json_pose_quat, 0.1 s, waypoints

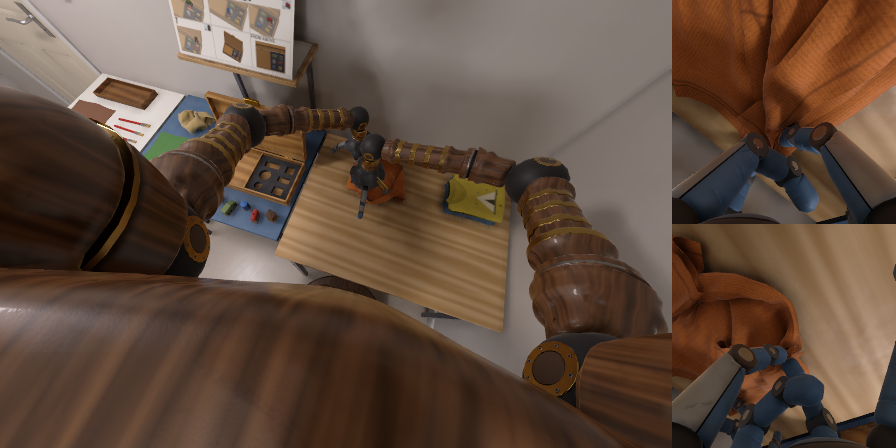R 608 55 78, 8 0 -100, -14 99 -1, 1, tips 0 -9 178, 140 0 161, -1 12 179, 26 0 113. L 785 118 28, 16 -9 -98, -99 1 -16, 33, tips 0 1 173, -26 0 114, 0 -52 179, -141 0 161. Base. Head 18 69. Camera 92 19 933, 34 11 -93, 31 -95 0
{"right": {"position": [0.608, 0.055, 0.078], "rotation": [0.041, -0.070, 0.997, -0.001], "gripper": 0.001, "thumb": [0.000, -0.009, 0.178], "index": [0.140, 0.000, 0.161], "middle": [-0.001, 0.012, 0.179], "ring": [0.026, 0.000, 0.113]}, "left": {"position": [0.785, 0.118, 0.028], "rotation": [0.025, -0.698, 0.710, -0.089], "gripper": 0.033, "thumb": [0.000, 0.001, 0.173], "index": [-0.026, 0.000, 0.114], "middle": [0.000, -0.052, 0.179], "ring": [-0.141, 0.000, 0.161]}, "base": [0.000, 0.000, 0.000], "head": [0.313, 1.199]}

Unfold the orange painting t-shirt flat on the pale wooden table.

{"right": {"position": [0.609, 0.055, 0.078], "rotation": [0.043, -0.067, 0.997, 0.002], "gripper": 0.000, "thumb": [0.000, -0.003, 0.175], "middle": [0.000, 0.005, 0.175], "ring": [0.026, 0.000, 0.114]}, "left": {"position": [0.784, 0.119, 0.028], "rotation": [0.021, -0.699, 0.710, -0.086], "gripper": 0.029, "index": [-0.026, 0.000, 0.115], "middle": [0.000, -0.047, 0.181]}, "head": [0.313, 1.181]}
